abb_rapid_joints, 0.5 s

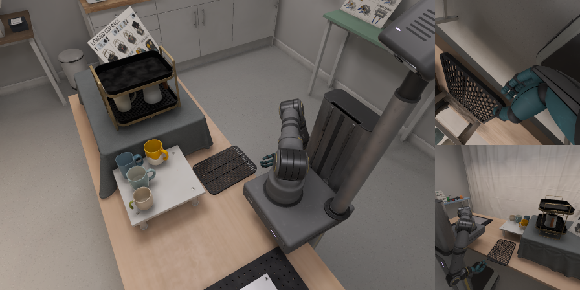R joints 126 81 -23 89 66 88 -5, -56 -263 21, 97 -17 17, 16 -12 -98, 26, tips 13 20 104, 18 59 105, 3 59 105. Torso joints 585. Base. Camera 543 399 1095, -31 -60 -74, -88 47 -1
MoveAbsJ [125.6,80.8,-22.8,88.8,66.1,88.0,-5.1], vmax, fine, tool0;
g_MoveTo 25.7;
Set_thumb [12.5,20.5,104.4];
Set_index [17.7,58.8,104.8];
Set_middle [3.2,58.7,105.4];
Set_torso [585.1];
Set_base [0.0,0.0,0.0];

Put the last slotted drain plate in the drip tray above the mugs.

MoveAbsJ [128.6,86.1,-21.9,85.3,66.7,89.9,-3.4], vmax, fine, tool0;
g_MoveTo 26.0;
Set_thumb [12.6,19.9,104.4];
Set_index [17.6,58.9,104.8];
